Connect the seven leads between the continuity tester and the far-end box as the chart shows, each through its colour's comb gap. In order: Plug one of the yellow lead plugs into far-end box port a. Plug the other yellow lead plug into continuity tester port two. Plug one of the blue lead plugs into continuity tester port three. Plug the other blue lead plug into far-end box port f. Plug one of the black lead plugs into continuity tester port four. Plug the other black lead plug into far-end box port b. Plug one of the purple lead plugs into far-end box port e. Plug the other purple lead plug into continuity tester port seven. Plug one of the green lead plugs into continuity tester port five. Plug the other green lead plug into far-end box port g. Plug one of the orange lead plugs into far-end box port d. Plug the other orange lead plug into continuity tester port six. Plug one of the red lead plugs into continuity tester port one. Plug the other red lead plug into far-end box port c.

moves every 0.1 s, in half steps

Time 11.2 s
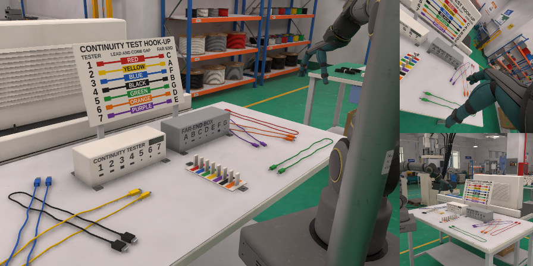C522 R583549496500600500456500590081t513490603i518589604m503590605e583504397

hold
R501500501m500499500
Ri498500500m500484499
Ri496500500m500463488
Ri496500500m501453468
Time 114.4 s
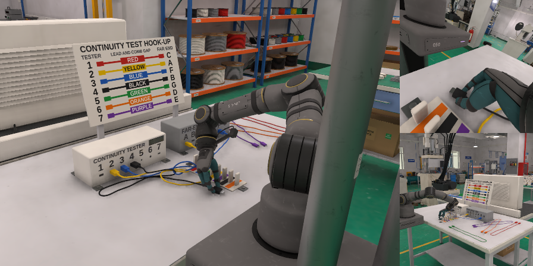C522 R517626469537590478449500414007t514524604i513551605m505536556e568553461

R500436500500498500500t500514496i502487495m500500498
R499422499500490500500t500509498i502491498m500501498
R497426500499472499500t500507498i501493498
R496440501499450499500t500508498i501492498
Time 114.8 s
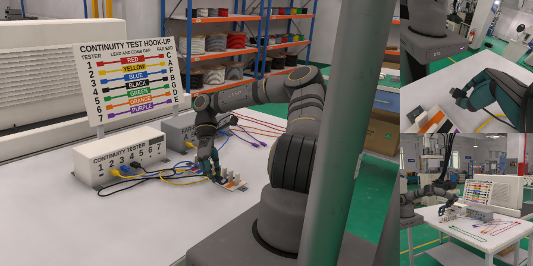C522 R517615469538590480453500412008t513524604i513552605m505537553e568548459

R493464501500432497500t500510498i501490497
R494482500500420497500t501512497i502488496
R493494498500416497500t501508499i501493498e446504509
R494498500500416497500
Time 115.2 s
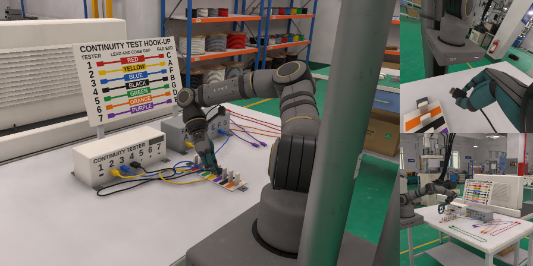C522 R516611470544590496490500400008t513524604i513552605m505538553e559546460

R494498500500416497500e453490499
R496498498500416497500t500508498e447464486
R497498500500416497500e447448478
R501500504500416497500e449438468
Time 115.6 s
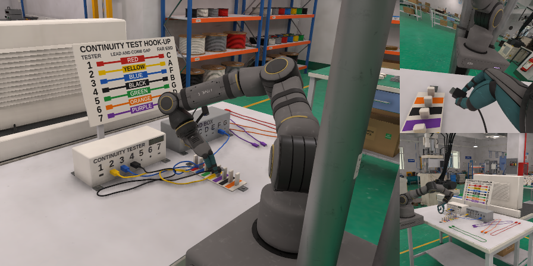C522 R516611470543589513529500404009t513524605i513552605m505538553e552543459

R515500519501420499500e463436463
R534502537501428499500e486444467
R555504560501448499500
R573506577501468499500t501510497i502491497
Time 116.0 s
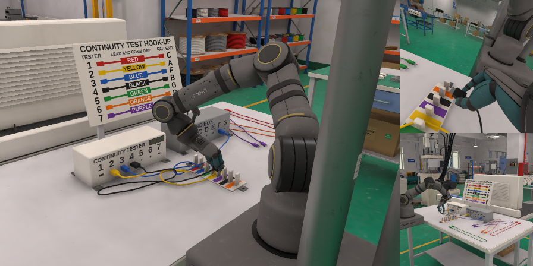C522 R519611475533589532569500427008t513524605i513552605m505538553e548534454

R581512586t501511496i502489496
R578518583t501513496i502487496
R562538568500498500500t501514495i502486495
R546556550500498500500t501516495i502485494
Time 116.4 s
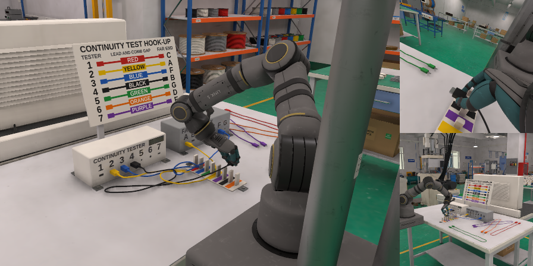C522 R531614488532589534573500432008t514524604i513551605m505538553e553534454

R538556541500486500500t501517495i502484494
R536542540500470500500i503484494
R529520549500450500500e521496497
R516504556500434500500e523486490
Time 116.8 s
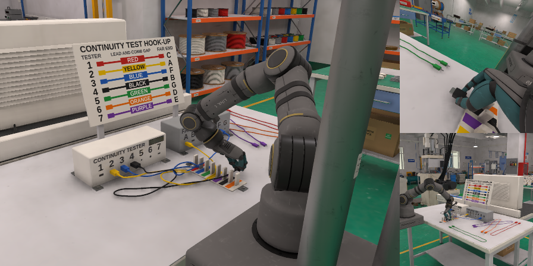C522 R537621495527589537581500441008t514524604i513551605m505538553e555537456

R496496561501422501500
R477492561501416501500
R465490559501416501500
R458490560500416500500
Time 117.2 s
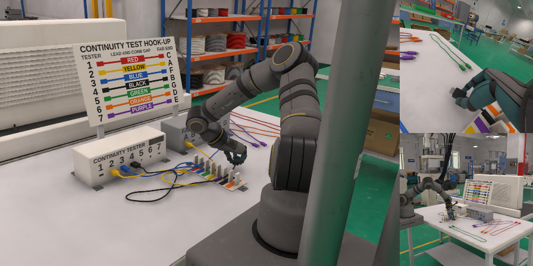C522 R534621504509589545598500480008t513524604i514551605m505538553e557534454

R458490560500416500500
R459490562501414501500e523482484
R459490562501414501500e530484483
R458490563501414501500
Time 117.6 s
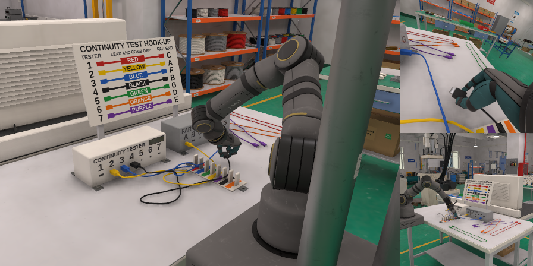C522 R527619514488589544597501525008t513524604i514551605m505538553e560531451

R456490567501414501500
R452492569501418501500
R446496571501432501500
R440502571501450501500e502532523
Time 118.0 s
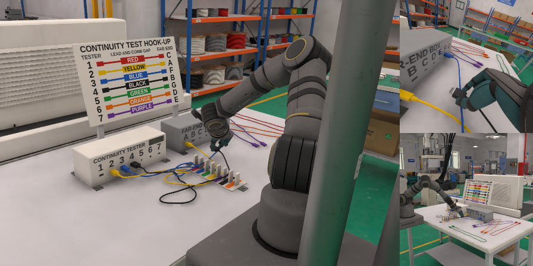C522 R519618524470589535577501564008t513524604i514551605m505538553e564531450

R445506561499470501500
R457508548t503517495
R472506528
R487504515501498501500
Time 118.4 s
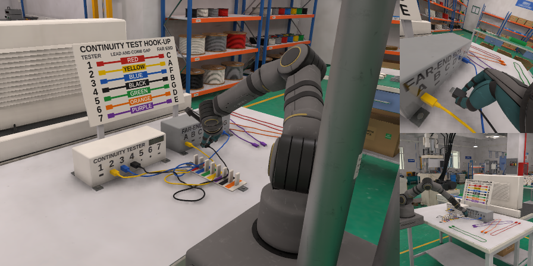C522 R512619532466589530568501574008t514524604i514551605m505538553e562536454

Rt501512497i501489497
R499500501t500507498i500493498
hold
hold
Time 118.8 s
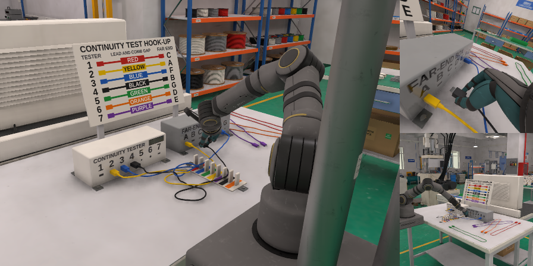C522 R511619533465589530567501574008t515524605i513552606m505538553e561536455

hold
R493498507503496500500
R485498514504490502500
R478498520506486503500
R475498523506484503500
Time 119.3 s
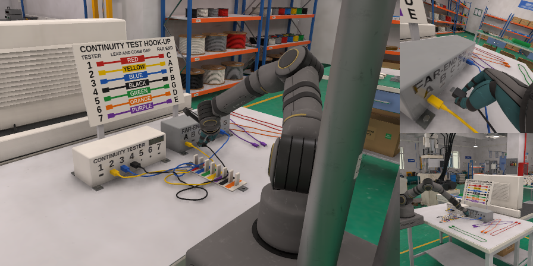C522 R509619534464588530564500576008t515524604i513552605m505538553e561537455

R476500522506488503500
R481500518504492502500
R485500514
R490498509
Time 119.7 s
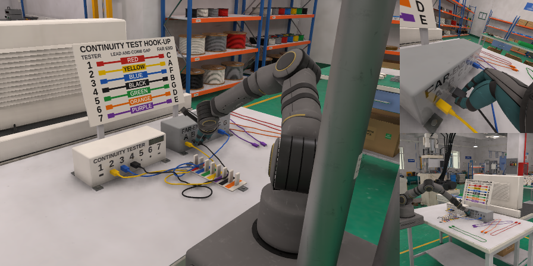C522 R506619537461587530560499580008t515524604i513552605m505538553e560539457

hold
hold
R497500503t499509498i501492498
Rt500510497i502490497
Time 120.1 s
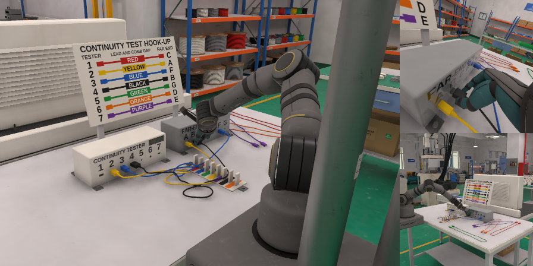C522 R505619538461587531560499580008t514524604i513552605m505538553e560539457

Rt500512497i502488496
Rt501513496i502486495
R500500497t502516495i503484494
R505500493i503484494
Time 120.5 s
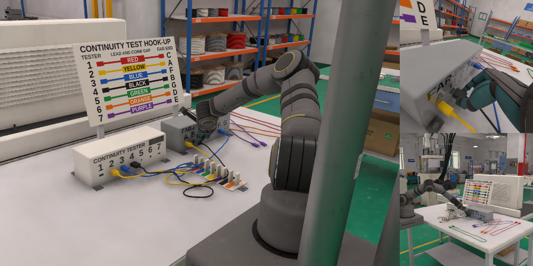C522 R505619538461587531560499580008t513524604i513552605m505537553e560539457

R509500489
R513500488t500511497i501488496
R513500488t500507499i500493498
Rt500507498
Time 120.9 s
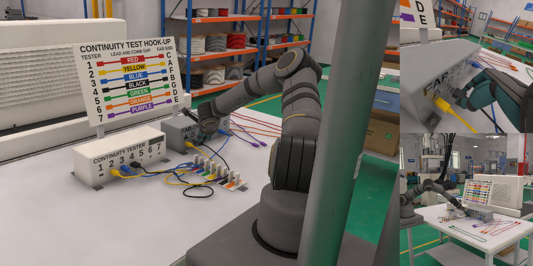C522 R507619536461587531560499580008t514524604i513552605m505537553e561538456

Ri501493498
hold
hold
R496498504500508494500
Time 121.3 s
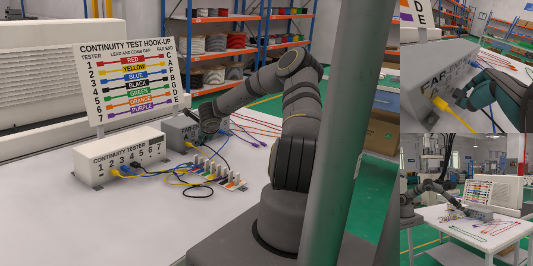C522 R507619536461587531560499580009t514524604i513552605m505537553e561537456

R490498507500514492500
R487498509500516492500
R487500509500514492500
R490500509
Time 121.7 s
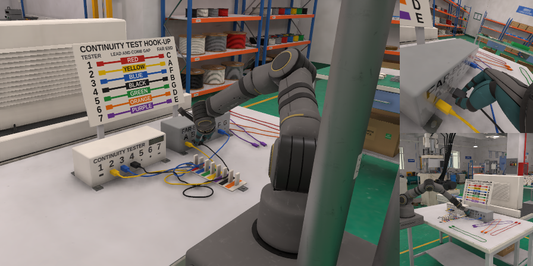C522 R506619537466588533565497576009t514524604i513552605m505537553e557539457

R491500508
R493500507
hold
Rt501509498i501492497
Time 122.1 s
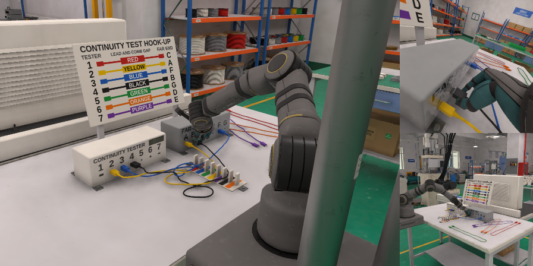C522 R505619538468589534567495574009t513524604i513552605m505537553e555540458

Rt502510498i502490497
Rt502512497i502488496
Rt502514496i502487495
R497500503t503521493i504480492
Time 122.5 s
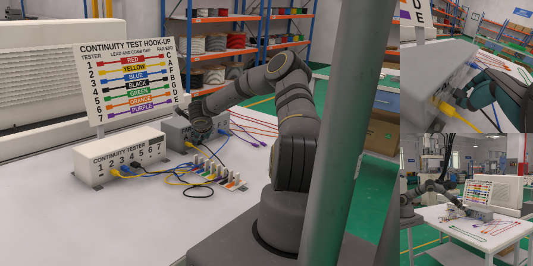C522 R505619538468589534567495574008t513524604i513552605m505538553e555540458

R494500503500502500500t504527489i505474488
R490500504i502473487e497510506
R486500505500504500500i498474486
R487500507t509526489
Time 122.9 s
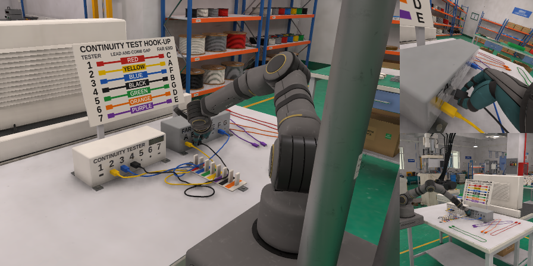C522 R504619538469589534568495574006t509525604i514551605m505537553e555541458

R487500507i504474487
R484502506500502500500t512527488
R483502508
R478502509
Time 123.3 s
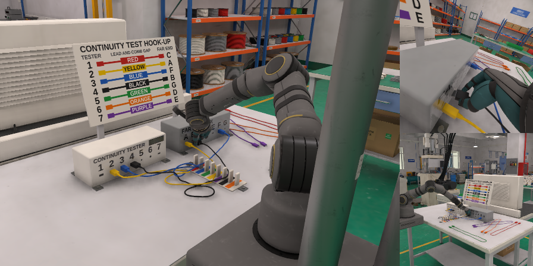C522 R504619539470589535569495572006t507526603i514551605m505538553e554542459

R477502510
R477502513t508525490
R481504512
R485502511
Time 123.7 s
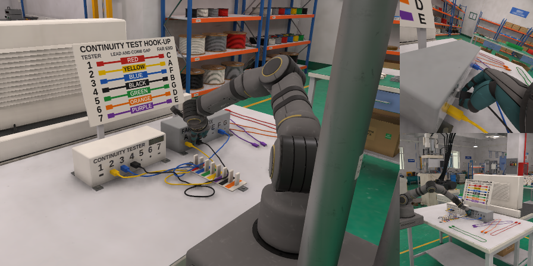C522 R502619540470589535569495572005t505527603i514551605m505537553e552543459

hold
hold
hold
Rt513524491
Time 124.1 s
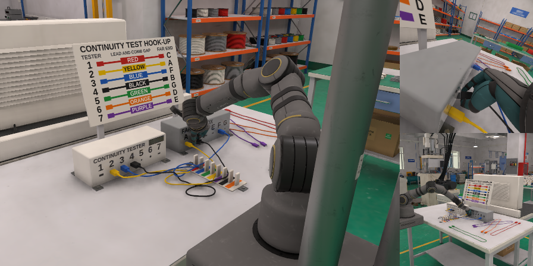C522 R502619541470589535569495572005t503527602i514551605m505538553e552543459

hold
hold
hold
R496504498500498503500t514524490
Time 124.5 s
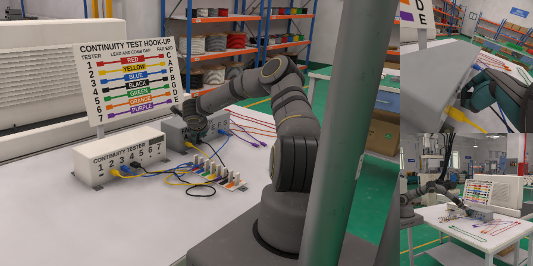C522 R502619541470589535569495572005t503527602i514551605m505537553e552543459

R503502494500496503500
R509502492500494503500
R513502491500494500500
R507502493500498500500
